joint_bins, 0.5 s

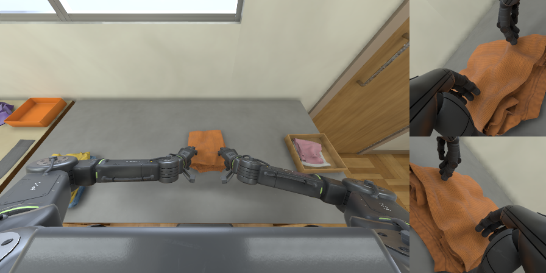R joints 31 47 -75 127 2 -65 64, 398 -87 825, 13 4 -99, 92 36 13, 64, tips 13 1 104, 18 77 105, 3 78 105, -11 77 103, -23 79 90. L joints 49 44 -93 126 3 -66 76, 401 61 826, 13 -5 -99, -92 37 -14, 64, tips 13 -1 104, 18 -78 105, 3 -77 105, -11 -78 103, -23 -76 91. Torso joints 747. Base. Head 0 54. Camera 126 0 1407, 58 0 -81, 0 -100 0

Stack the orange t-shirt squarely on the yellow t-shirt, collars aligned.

121 125 126 118 119 137 131 201 128 128 128 128 128 128 128 128 128 128 128 128 128 128 128 120 125 127 117 119 136 131 203 128 128 128 128 128 128 128 128 128 128 128 128 128 128 128 128 128 128 128 128 128
